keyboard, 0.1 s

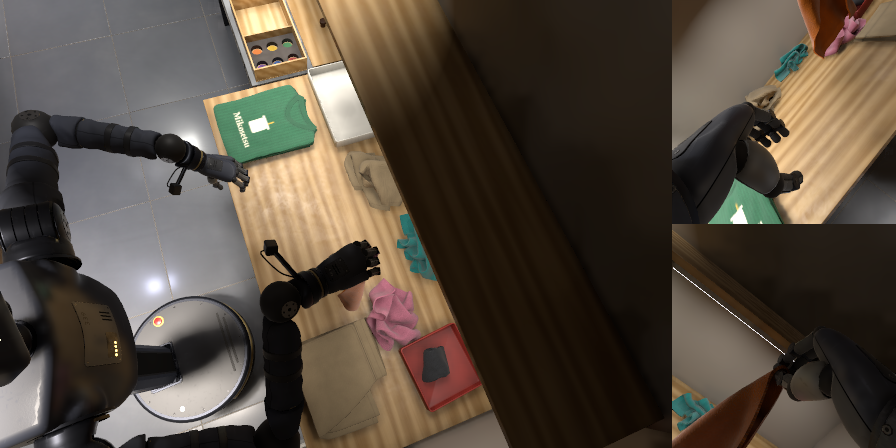R 118 813 205, 52 80 30, 69 -60 40, 0, tips 17 48 122, 22 59 127, 3 53 125, -12 49 122, -28 55 108. L -233 1102 475, 9 100 -1, -100 9 4, 50, tips 15 -14 124, 21 -79 125, 4 -79 125, -13 -79 122, -28 -81 110. Base. Camera 2136, 7 95 32, 100 -7 0

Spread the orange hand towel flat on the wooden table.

R> a11 w11 thumb 0 1 0
